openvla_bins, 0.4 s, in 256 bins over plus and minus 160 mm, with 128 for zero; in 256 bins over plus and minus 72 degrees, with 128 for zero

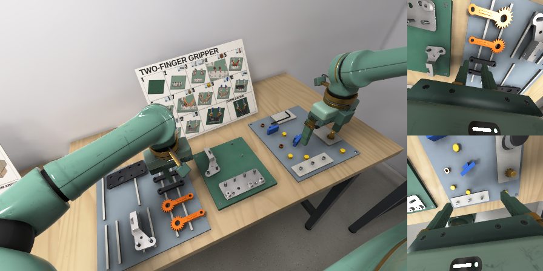R 353 -4 588, 9 69 72, 92 -33 20, 110. L -78 114 557, 10 67 73, -92 34 -19, 28. Base. Camera 556, -10 -69 -72

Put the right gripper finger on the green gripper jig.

128 128 128 128 128 128 255 71 183 97 128 128 128 65 128 128 128
